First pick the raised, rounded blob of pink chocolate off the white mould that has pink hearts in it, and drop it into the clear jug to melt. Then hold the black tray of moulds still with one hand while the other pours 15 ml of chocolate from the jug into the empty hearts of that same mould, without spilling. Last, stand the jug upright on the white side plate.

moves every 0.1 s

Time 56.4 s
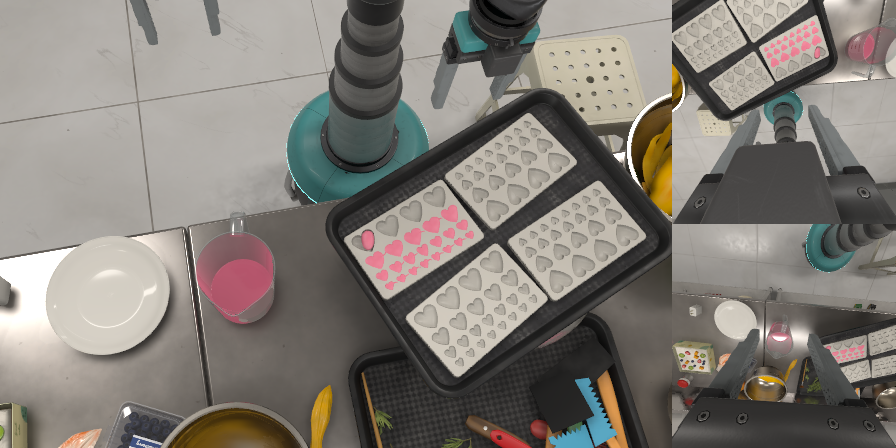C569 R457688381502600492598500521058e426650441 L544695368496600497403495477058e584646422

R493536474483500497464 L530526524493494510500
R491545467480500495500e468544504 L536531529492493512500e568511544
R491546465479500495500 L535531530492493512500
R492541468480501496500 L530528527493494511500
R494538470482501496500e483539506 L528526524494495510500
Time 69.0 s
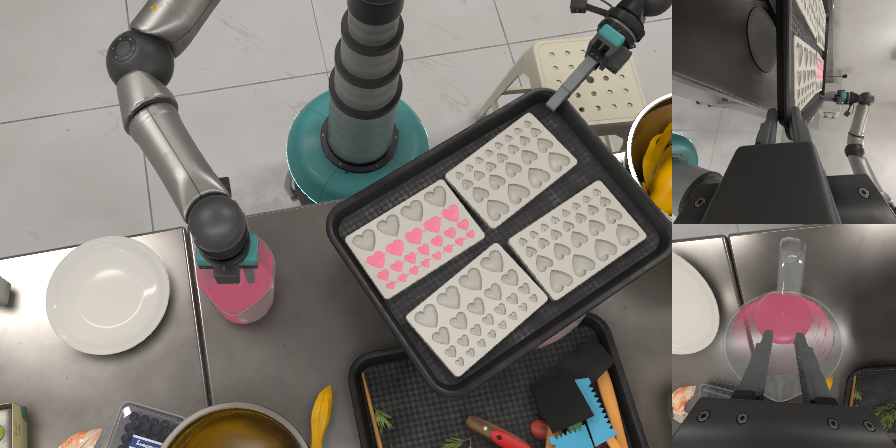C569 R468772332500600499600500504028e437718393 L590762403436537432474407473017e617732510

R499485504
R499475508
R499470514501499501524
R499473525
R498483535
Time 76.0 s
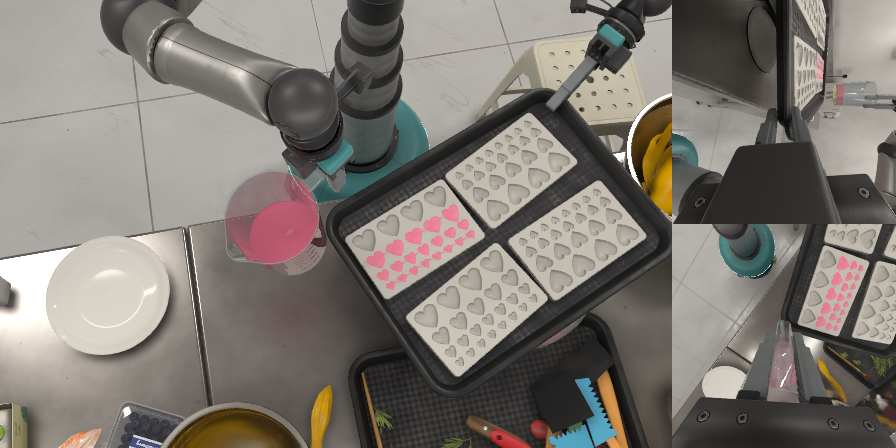C569 R504721352515598512569498428022e445684387 L590762403437537432474407473017e618732510

R544485494509519489500e523492491
R539486494508518488500e518497492
R535486493507517487500
R532487493507517486500
R530487493507517485500
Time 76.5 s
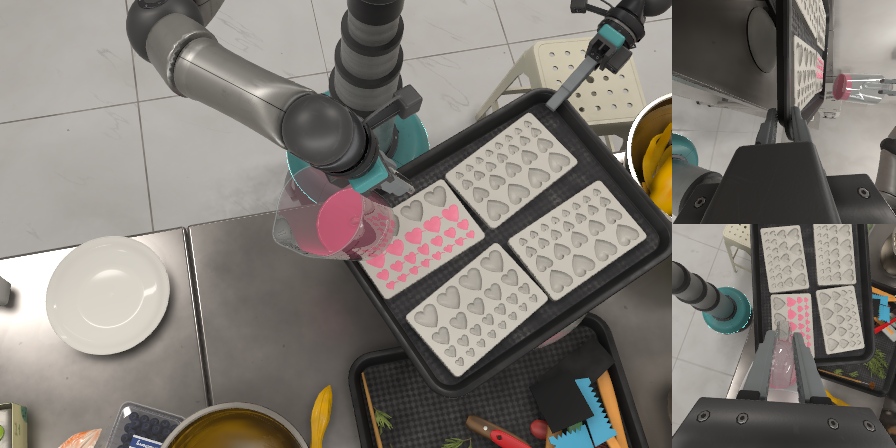C569 R524714349544588517541497409022e453684383 L590762403437537432474407473017e618732510

R528488494507515484500
R526489495507514483500
R523492497506512482500
R520494499505511480500
R515497500505509480500
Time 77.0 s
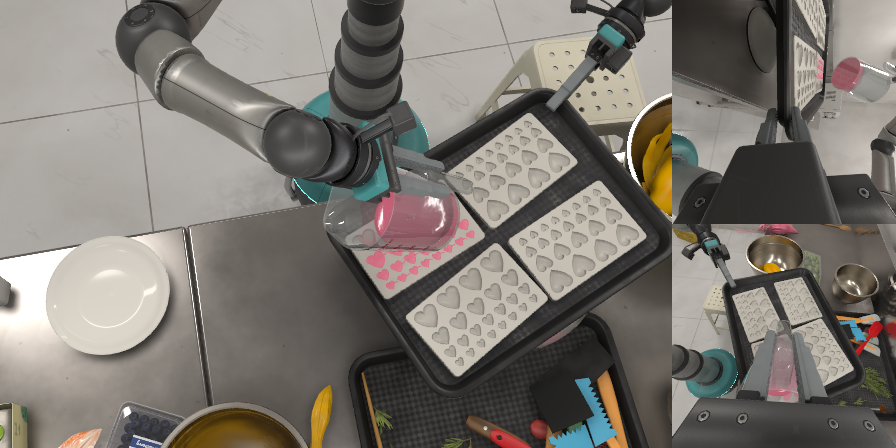C569 R537710347573567513519498402022e448692384 L590762403437537432474407473017e618732510

R512500500504506481500
R508503500503504483500
R504506501503502484500
R500507501503501486500
R499507500502500489500
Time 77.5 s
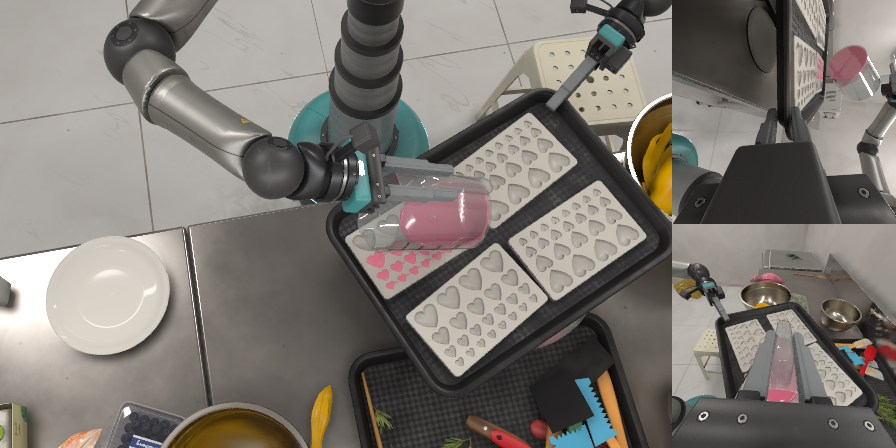C569 R540713347592538510511499401022e440705388 L590762403437537432474407473017e618732510

R499504500501500492500
R499502500500500495500
R500501501500500497500
R500500501501500499500
hold
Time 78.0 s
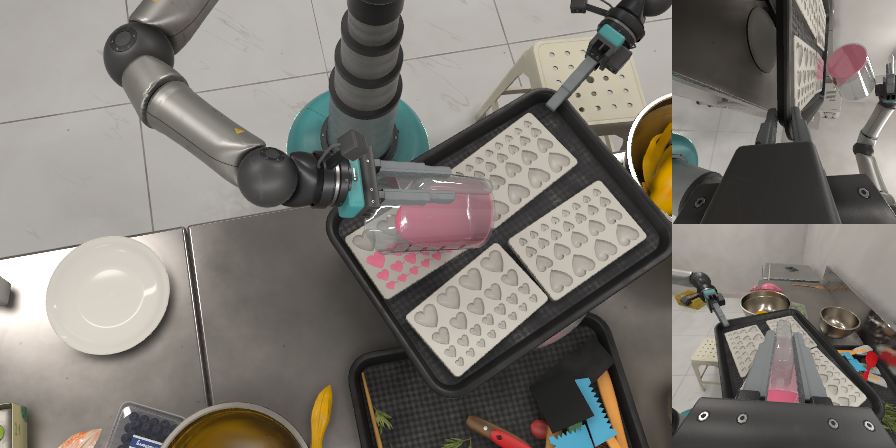C569 R540714347594532511511500401022e439709389 L590762403437537432474407473017e618732510

hold
hold
hold
R501499500501499499500
R501499501
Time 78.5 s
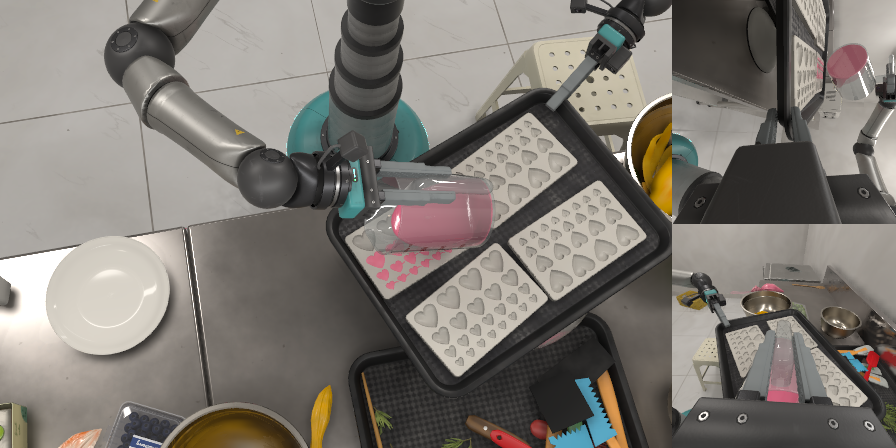C569 R540714347594532511512500401022e439709389 L590762403437537432474407473017e618732510

R501499501500500499500
hold
hold
hold
hold
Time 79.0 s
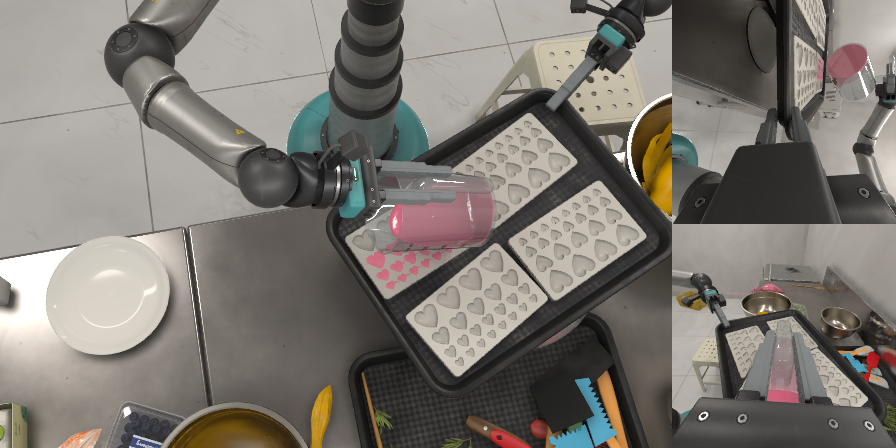C569 R540714347594532511512500401022e439709389 L590762403437537432474407473017e618732510

hold
hold
hold
R493503498501500497500
R488507496501500494500
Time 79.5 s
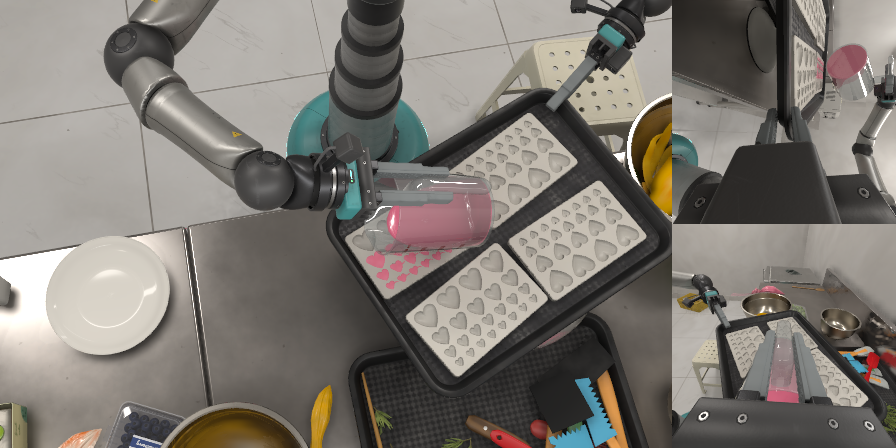C569 R540714347595530511512500401022e439710390 L590762403437537432474407473017e618732510

R487506496501500493500
R490500498501500493500
R491496499501500493500
R492495499501500493500
R492495499501500494500
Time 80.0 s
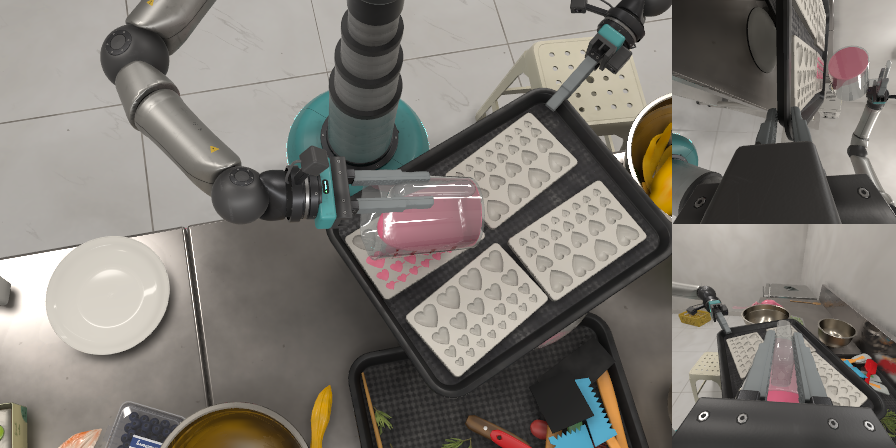C569 R533715346598517512512500401022e436715393 L590762403437537432474407473017e618732510

R492495499501500494500
R495496499
R498498500500500498500
R501499500
R503500501500499500500
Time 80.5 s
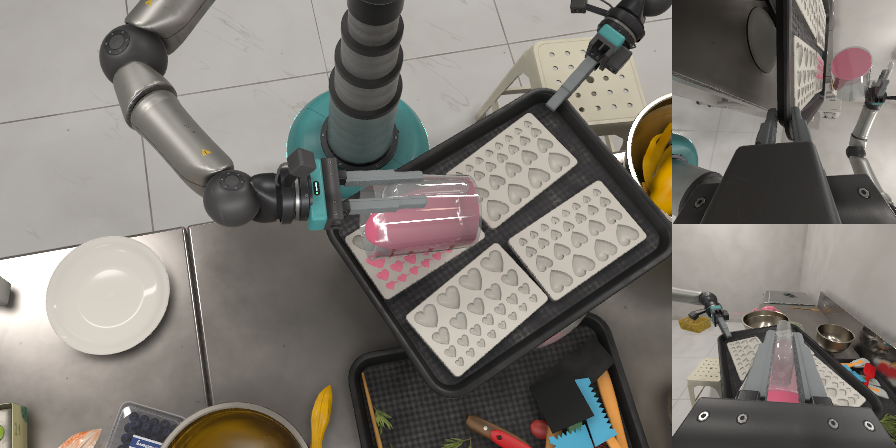C569 R532714345598513512512500401022e435717394 L590762403437537432474407473017e618732510

R510503502500499504500
R517505504499500508500
R519503505498500511500
R517500505499500510500
R510499503499501506500
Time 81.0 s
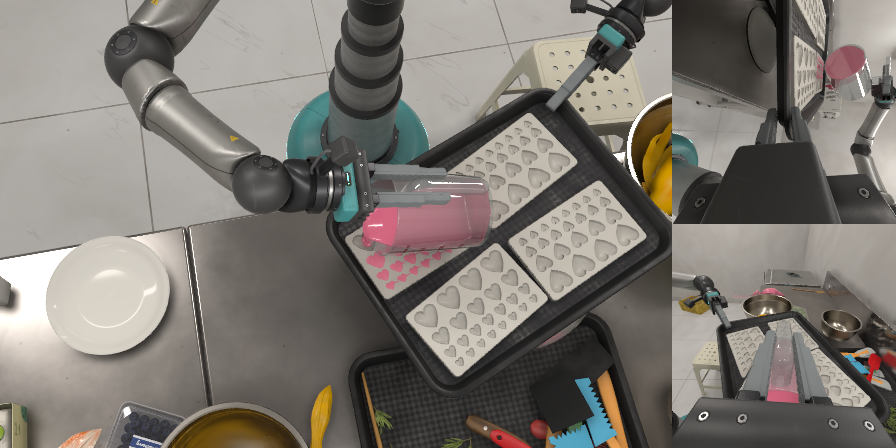C569 R540716348595529512512500401022e438712390 L590762403437537432474407473017e618732510

hold
hold
hold
hold
hold
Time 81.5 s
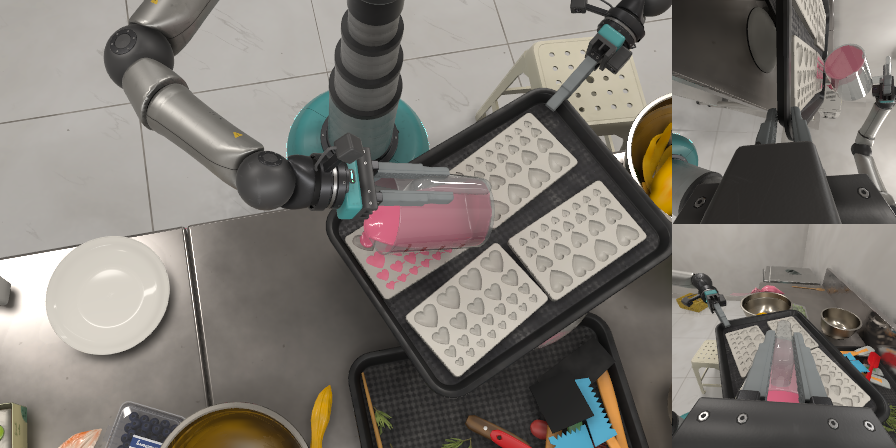C569 R540716348595530511512500401022e438711390 L590762403437537432474407473017e618732510

hold
hold
hold
hold
hold
